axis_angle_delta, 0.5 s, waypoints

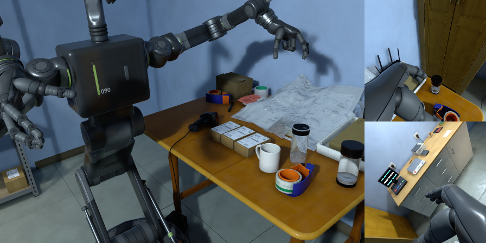R 506 -302 511, 65 65 -39, 56 -76 -32, 96, tips 15 -12 123, 21 106 124, 4 106 125, -13 107 122, -28 104 102. L 430 513 458, 43 -36 -83, -60 -80 4, 86, tips 15 3 125, 24 -98 126, 6 -98 126, -10 -40 65, -21 -39 59. Camera 1086 -403 725, -75 51 -42, 58 81 -7

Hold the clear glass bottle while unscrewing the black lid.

right position: 0.1 0.1 0.0
left position: 2.7 4.5 -13.1; rotation: 0.62 0.44 -0.65 33.6; gripper: 8.7; thumb: 0.0 0.1 0.0; index: 0.0 0.0 0.0; middle: 0.0 0.0 0.0; ring: 0.0 0.0 0.2; little: 0.0 0.0 0.1
